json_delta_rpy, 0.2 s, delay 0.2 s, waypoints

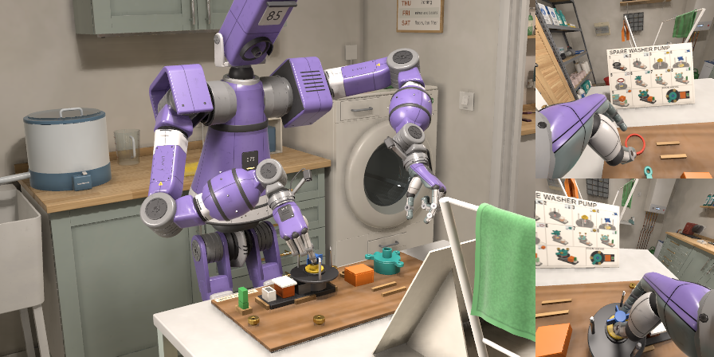R 437 -59 103, 19 35 -92, 86 -51 -2, 9, tips 17 27 124, 16 58 125, 6 44 66, -10 42 59. L 493 224 165, 12 -45 -88, -97 -25 0, 19, tips 15 -23 124, 15 -70 125, 6 -44 74, -10 -40 66. Base. Camera 1665 -889 665, -84 49 -24, 51 86 -3

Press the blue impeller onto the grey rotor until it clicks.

{"right": {"position": {"x": 0.1, "y": 0.0, "z": -4.4}, "rotation": {"roll": 0.6, "pitch": -0.6, "yaw": 0.0}, "grip": 0.00, "thumb": {"thumb_x": 1.5, "thumb_y": 6.6, "thumb_z": -1.1}, "index": {"index_x": 0.8, "index_y": -5.8, "index_z": -1.8}, "middle": {"middle_x": -0.3, "middle_y": -0.1, "middle_z": 0.4}, "ring": {"ring_x": 0.0, "ring_y": 0.0, "ring_z": 0.7}}, "left": {"position": {"x": 0.0, "y": -0.8, "z": -0.7}, "thumb": {"thumb_x": 0.3, "thumb_y": 0.1, "thumb_z": 0.6}, "index": {"index_x": 0.2, "index_y": 0.0, "index_z": 0.5}, "middle": {"middle_x": -0.1, "middle_y": 0.0, "middle_z": 0.1}, "ring": {"ring_x": 0.0, "ring_y": 0.0, "ring_z": 0.1}}, "base": {"forward": 0.3, "left": 0.1, "turn_left": 0.0}}
